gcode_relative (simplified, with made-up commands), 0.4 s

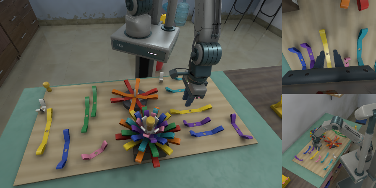R 416 368 75, 0 0 -100, -89 -46 0, 25. Base. Camera 866 318 545, -64 -22 -74, -36 93 4

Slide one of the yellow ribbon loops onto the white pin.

G91 G1 X-5.4 Y27.1 Z-9.6 A-0.3 B0.1 C3.2 S25.3
